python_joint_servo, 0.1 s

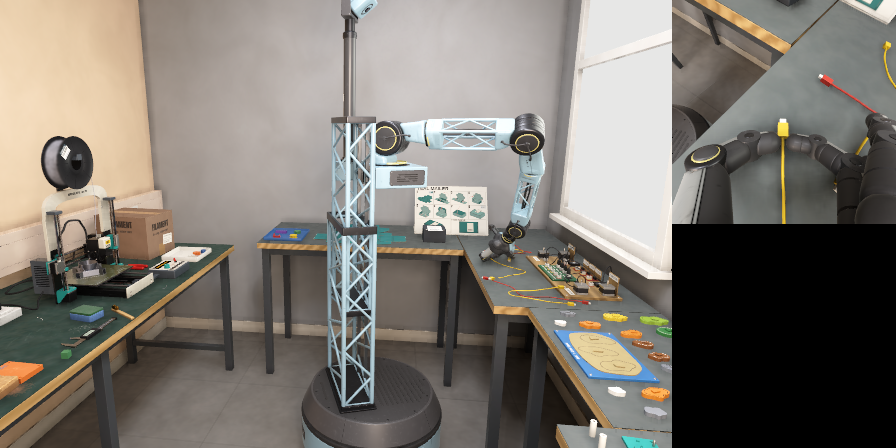R joints 35 84 33 102 17 20 -55, 609 141 11, -4 70 -71, 97 19 14, 6, tips 0 -16 159, 30 110 168, 0 13 160, -30 117 163. Torso joints 739. Base. Camera -506 -1774 635, 19 96 -21, 98 -19 0
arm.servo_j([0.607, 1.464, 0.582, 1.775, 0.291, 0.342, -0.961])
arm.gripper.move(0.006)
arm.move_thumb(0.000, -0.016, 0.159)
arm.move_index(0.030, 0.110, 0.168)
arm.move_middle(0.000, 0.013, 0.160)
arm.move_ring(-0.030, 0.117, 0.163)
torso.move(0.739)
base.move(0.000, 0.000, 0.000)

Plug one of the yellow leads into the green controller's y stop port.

arm.servo_j([0.600, 1.440, 0.581, 1.786, 0.297, 0.360, -0.942])
arm.gripper.move(0.000)
arm.move_thumb(0.000, 0.002, 0.146)
arm.move_index(0.030, 0.102, 0.173)
arm.move_middle(0.000, -0.016, 0.140)
arm.move_ring(-0.030, 0.108, 0.170)
